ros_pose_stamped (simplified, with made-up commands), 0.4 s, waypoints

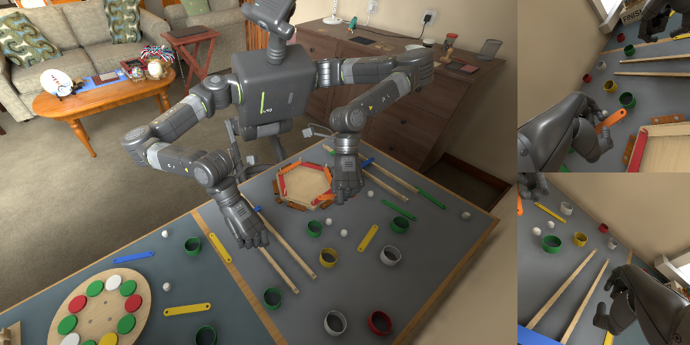R 608 -256 60, -3 4 -100, 92 38 -1, 13, tips 18 27 106, 17 66 108, 6 43 74, -10 40 66, -22 39 60. L 575 4 81, 0 1 -100, -94 34 0, 4, tips 19 -33 106, 18 -60 108, 7 -45 64, -10 -42 58, -22 -42 52. Base. Camera 940 -333 637, -68 20 -70, 31 95 -3
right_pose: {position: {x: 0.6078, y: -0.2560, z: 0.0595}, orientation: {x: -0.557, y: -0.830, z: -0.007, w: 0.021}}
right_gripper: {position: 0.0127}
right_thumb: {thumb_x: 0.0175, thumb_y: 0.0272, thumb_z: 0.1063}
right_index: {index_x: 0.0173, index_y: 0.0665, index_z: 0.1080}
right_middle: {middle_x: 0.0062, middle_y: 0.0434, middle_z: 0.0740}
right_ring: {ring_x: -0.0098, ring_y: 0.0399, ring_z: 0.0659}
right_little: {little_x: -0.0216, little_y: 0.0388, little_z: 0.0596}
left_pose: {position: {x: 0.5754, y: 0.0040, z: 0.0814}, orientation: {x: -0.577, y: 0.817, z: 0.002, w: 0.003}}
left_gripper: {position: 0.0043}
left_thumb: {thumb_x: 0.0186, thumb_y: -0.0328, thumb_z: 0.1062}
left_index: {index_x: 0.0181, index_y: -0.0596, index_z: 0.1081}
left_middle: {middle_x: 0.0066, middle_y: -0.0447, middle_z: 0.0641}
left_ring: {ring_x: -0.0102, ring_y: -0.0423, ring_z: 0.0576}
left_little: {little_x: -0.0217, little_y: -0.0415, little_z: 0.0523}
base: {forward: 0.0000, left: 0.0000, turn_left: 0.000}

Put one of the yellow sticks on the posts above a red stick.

right_pose: {position: {x: 0.6723, y: -0.3930, z: 0.0452}, orientation: {x: -0.715, y: -0.699, z: -0.003, w: 0.007}}
right_gripper: {position: 0.0125}
right_thumb: {thumb_x: 0.0175, thumb_y: 0.0266, thumb_z: 0.1067}
right_index: {index_x: 0.0173, index_y: 0.0664, index_z: 0.1080}
right_middle: {middle_x: 0.0062, middle_y: 0.0437, middle_z: 0.0733}
right_ring: {ring_x: -0.0100, ring_y: 0.0406, ring_z: 0.0654}
right_little: {little_x: -0.0213, little_y: 0.0388, little_z: 0.0596}
left_pose: {position: {x: 0.4976, y: -0.0744, z: 0.0849}, orientation: {x: -0.410, y: 0.912, z: 0.003, w: 0.002}}
left_gripper: {position: 0.0000}
left_thumb: {thumb_x: 0.0187, thumb_y: -0.0358, thumb_z: 0.1041}
left_index: {index_x: 0.0192, index_y: -0.0562, index_z: 0.1059}
left_middle: {middle_x: 0.0066, middle_y: -0.0447, middle_z: 0.0640}
left_ring: {ring_x: -0.0105, ring_y: -0.0417, ring_z: 0.0572}
left_little: {little_x: -0.0211, little_y: -0.0407, little_z: 0.0529}
base: {forward: 0.0000, left: 0.0001, turn_left: 0.000}
